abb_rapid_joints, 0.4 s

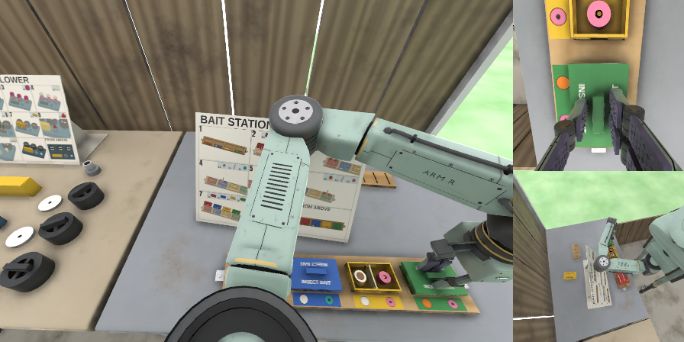R joints 18 104 84 117 -105 -89 -34, 310 -418 59, 0 0 -100, 98 -20 0, 24. Torso joints 611. Base. Camera 235 -14 522, 69 -12 -72, -17 -98 0
MoveAbsJ [18.5,104.1,83.7,117.0,-105.3,-89.1,-34.4], vmax, fine, tool0;
g_MoveTo 24.2;
Set_torso [611.1];
Set_base [0.0,0.0,0.0];

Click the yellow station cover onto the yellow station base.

MoveAbsJ [18.3,107.1,79.1,114.7,-110.0,-92.4,-33.4], vmax, fine, tool0;
g_MoveTo 28.2;
Set_base [0.0,-0.2,0.0];
